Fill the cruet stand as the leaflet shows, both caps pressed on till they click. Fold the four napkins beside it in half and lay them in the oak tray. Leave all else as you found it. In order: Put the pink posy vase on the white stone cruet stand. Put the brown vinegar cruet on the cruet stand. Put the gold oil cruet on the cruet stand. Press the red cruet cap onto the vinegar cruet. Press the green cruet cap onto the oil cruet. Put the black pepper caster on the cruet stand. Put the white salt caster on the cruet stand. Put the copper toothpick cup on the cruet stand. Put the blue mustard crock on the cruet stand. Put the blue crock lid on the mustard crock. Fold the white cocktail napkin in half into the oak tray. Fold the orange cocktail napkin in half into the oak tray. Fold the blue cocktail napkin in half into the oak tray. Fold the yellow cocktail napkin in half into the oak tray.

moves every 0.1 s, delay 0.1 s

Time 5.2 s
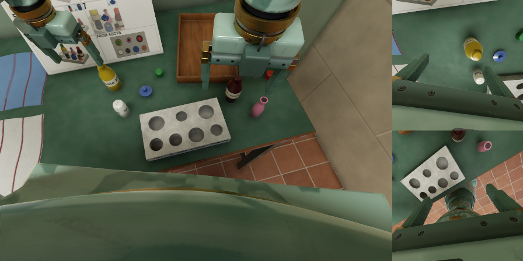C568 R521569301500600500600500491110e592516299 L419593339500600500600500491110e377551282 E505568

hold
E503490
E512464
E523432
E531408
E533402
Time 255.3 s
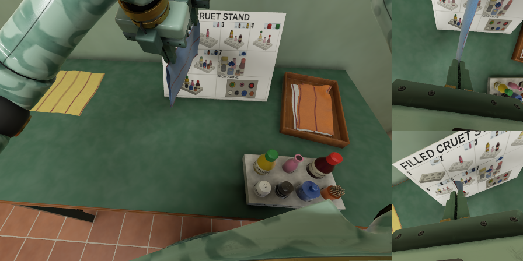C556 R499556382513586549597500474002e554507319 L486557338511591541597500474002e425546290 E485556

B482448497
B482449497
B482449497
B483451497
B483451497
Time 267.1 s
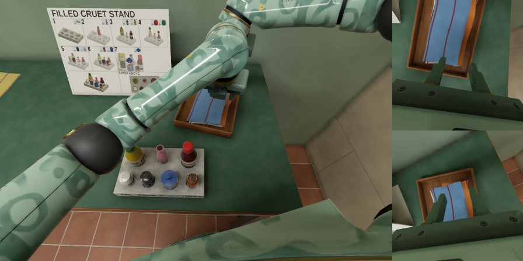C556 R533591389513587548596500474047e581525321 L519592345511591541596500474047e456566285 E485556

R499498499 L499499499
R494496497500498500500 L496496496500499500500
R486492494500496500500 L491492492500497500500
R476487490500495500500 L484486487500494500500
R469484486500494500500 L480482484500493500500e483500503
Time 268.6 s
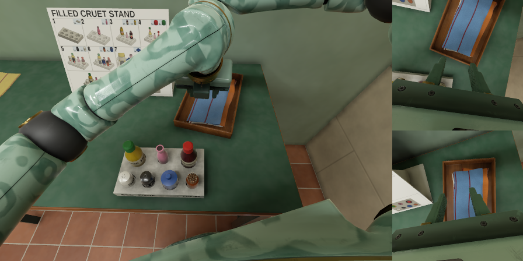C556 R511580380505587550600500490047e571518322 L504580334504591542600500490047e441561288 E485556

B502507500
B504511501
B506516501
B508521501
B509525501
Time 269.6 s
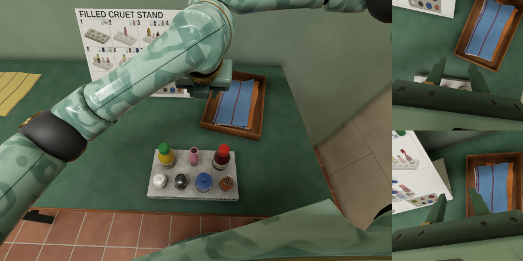C556 R511580380505587550600500490047e571518322 L504580334504591542600500490047e440561288 E485556

B517548503
B518551503
B520554503
B521557503
B521560503
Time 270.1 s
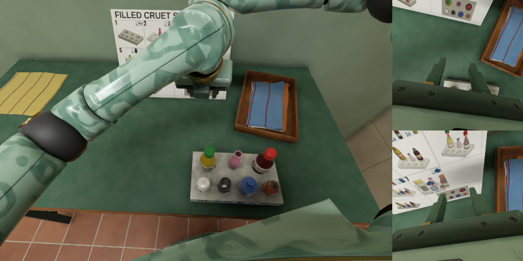C556 R511580380505587550600500490047e575518321 L504580334504591542600500490047e444561288 E485556

B521561504
B523563504
B524565503
B524565503
B524567504
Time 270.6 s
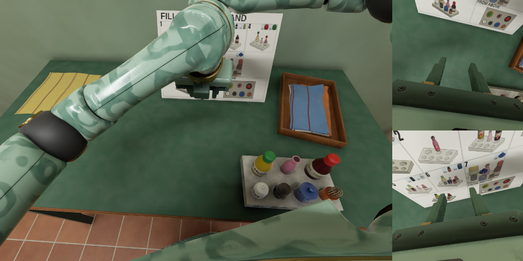C556 R511580380505587550600500490047e575518321 L504580334504591542600500490047e445561288 E485556

B524568504
R499499499 B524567504
B524568504
B524567504
B524567504
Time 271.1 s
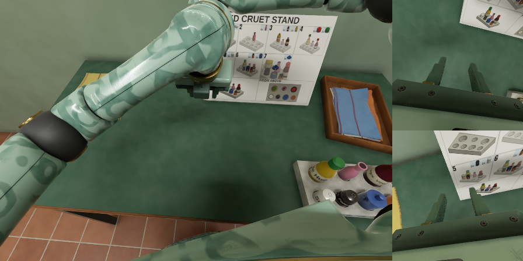C556 R511580380505587550600500490047e576518321 L504580334504591542600500490047e445561288 E485556

B524565503
B523565503
B522562504
B522561504
B521558503
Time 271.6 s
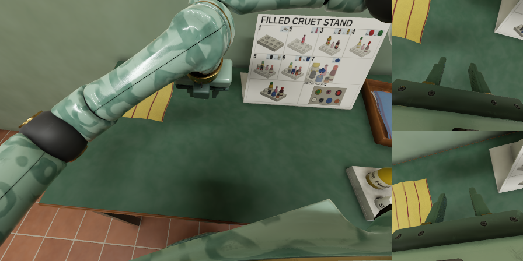C556 R511580380505587550600500490047e575518321 L504580334504591542600500490047e444561288 E485556

B520556503
B519553503
B518550503
B517548502
B516544502
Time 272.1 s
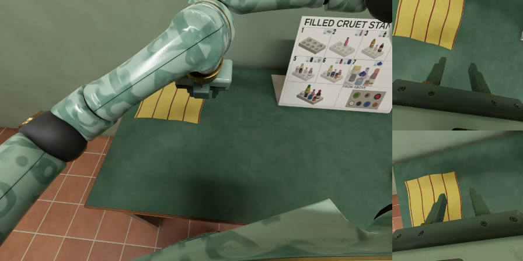C556 R511580380505587550600500490047e574518321 L504580334504591542600500490047e444561288 E485556

B515540502
B513536502
B512533502
B510527502
B508523502
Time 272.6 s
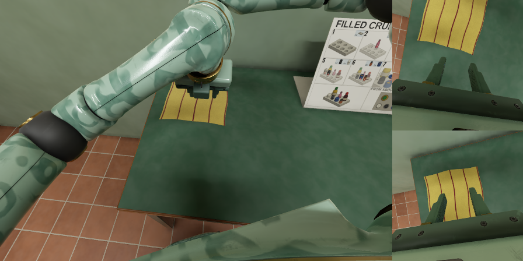C556 R511580380505587550600500490047e573518321 L504580334504591542600500490047e443561288 E485556

B507519501
B506515500
B504510500
B502506501
hold
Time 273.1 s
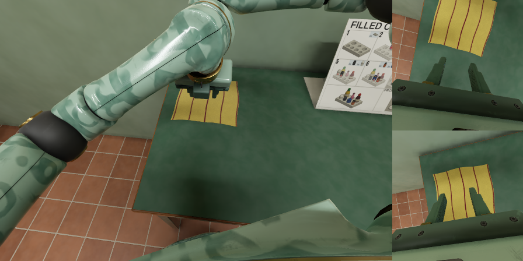C556 R511580380505587550600500490047e572518321 L504580334504591542600500490047e441561288 E485556

hold
hold
hold
hold
R501506504 L501506504
R503514510 L502515510
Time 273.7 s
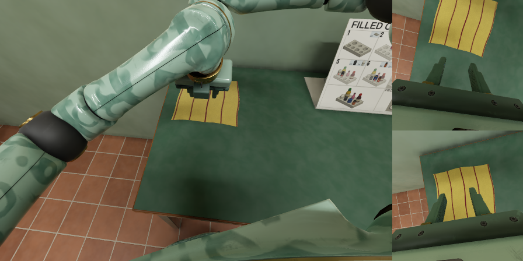C556 R511580380505587550600500490047e571518322 L504580334504591542600500490047e441561288 E485556

R505523517500501500500 L504524518500501500500
R506529522 L505530522
R506532523 L504533524500501500500
R506532523500501500500 L504534524
R506531523 L505534523501501500500
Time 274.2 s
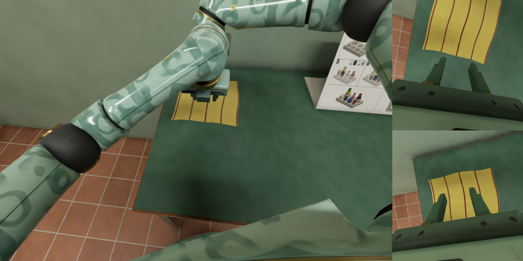C556 R514593390506587550599500489047e568527324 L506594344504591541599500489047e445567286 E485556

R506530522 L505532523
R505527516 L504528518501501500500
R504525511 L502525512
R502522508 L502522507
R501520505 L502520505
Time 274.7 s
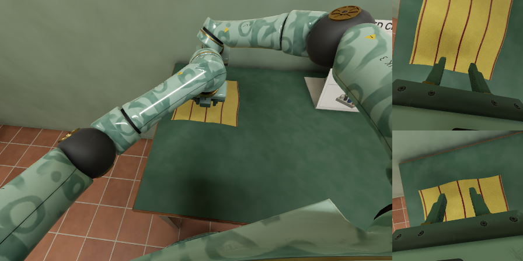C556 R517611401506587549599500488047e560542324 L508612355504591541599500488047e453569284 E485556

R501520504 L502520504
R501519504 L501519504
R501515503 L500515503
R501510502500501500500 L501510502
R500504501 L501504501
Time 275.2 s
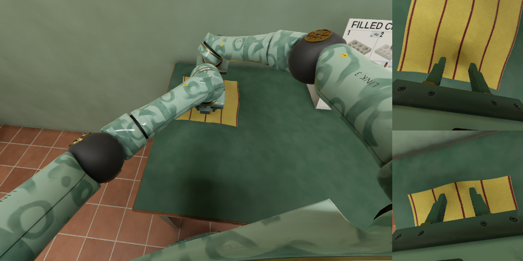C556 R517620403506587549599500488047e556548323 L509622358505591542599500488047e456570283 E485556

L500501500
hold
hold
R500501499 L500501499
R500503499 L500503499
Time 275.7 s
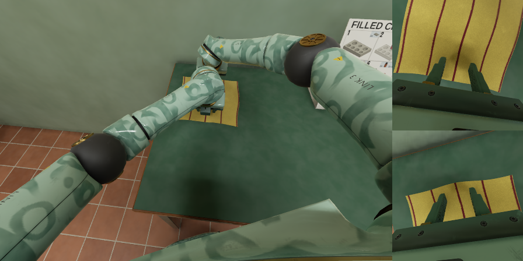C556 R517621404506587549599500488047e555549323 L509623358505591542599500488047e456571283 E485556

R500505499 L500504500
R500506500 L500505500
R500507500 L500507499
R500507499 L500507499
R500505499 L500505500
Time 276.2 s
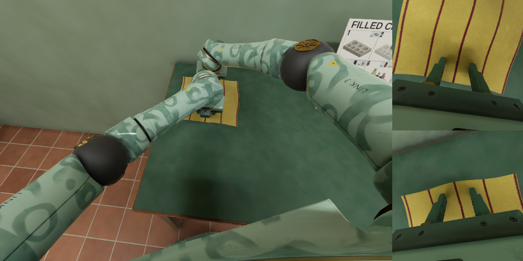C556 R517625404506587549599500488047e554551322 L509627358505591542599500488047e457571282 E485556

R500503499 L500503500
R500502499 L500502499
hold
hold
R500502499500500500495 L500501499500500500493
hold
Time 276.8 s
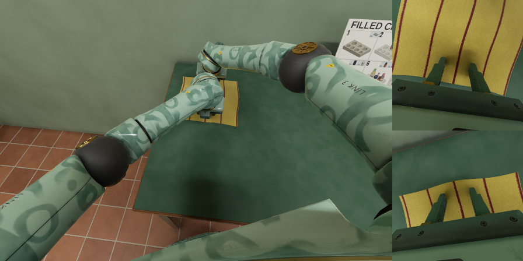C556 R517626404506586550599500487047e553552322 L509628358505590542599500488047e458572282 E485556

hold
hold
R501502500499499500492 L500501500499500500495
hold
R502502499500500499500
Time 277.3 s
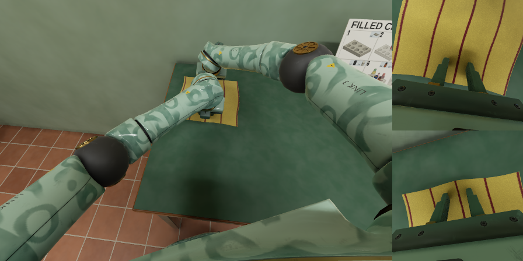C556 R517626404505587550599501488035e554552322 L509628358505591542599500488035e458572282 E485556

hold
R501502500500500500497 L500501500500500499495
R501502500499500500497
L500501500500500500500
hold
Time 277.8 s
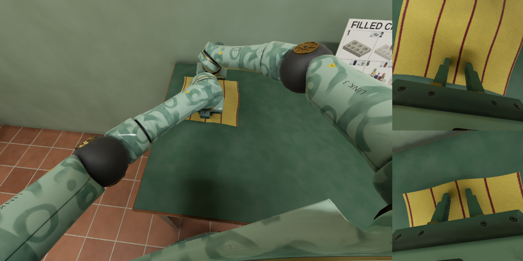C556 R517626404505587550599501488032e553552323 L509628358505591542599500488031e457572282 E485556

hold
R502501500500500499493 L500501500500500500494
hold
hold
R501502499500500500495 L501501499499500500495
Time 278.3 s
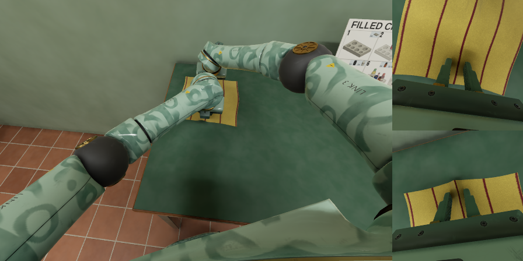C556 R517626404506587550599500488025e553552322 L509628358505590542599500488025e457572282 E485556

hold
hold
R501502500500500499495 L500501500500500499495
hold
L500501500500500500500
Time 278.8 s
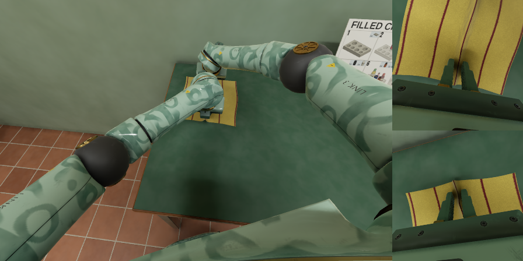C556 R517626404506586550599500488016e553552322 L509628358505591542599500488015e457572282 E485556

R502502499499500500495 L500501500500500500496
hold
hold
R502502500500501500494 L500501499500500500494
R502502500500501500494 L500501499500500500494
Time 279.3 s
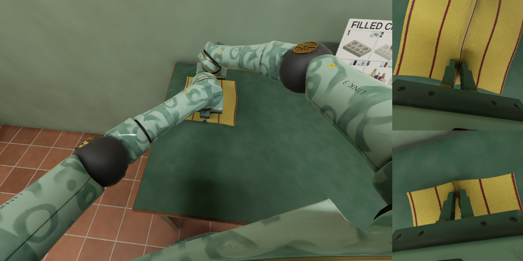C556 R517626404505587550599500488012e554552322 L509628358505591542599500488012e457572282 E485556

L500501500500500500495
hold
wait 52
R500499500 L500499500
R500496500 L500496500
R500491500 L500491500
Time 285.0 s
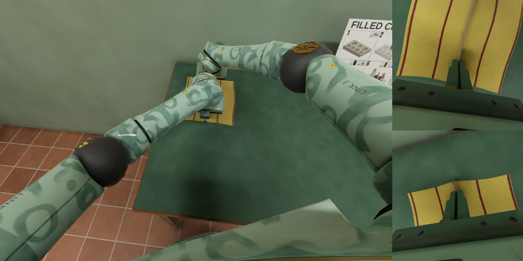C556 R517626404506587550599500488002e554552322 L509627358505591542599500487002e457572282 E485556

R500487499 L500487499
R500486498 L500487500
R500486499 L500487500
R500484499 L500484500
R500482499 L500481499
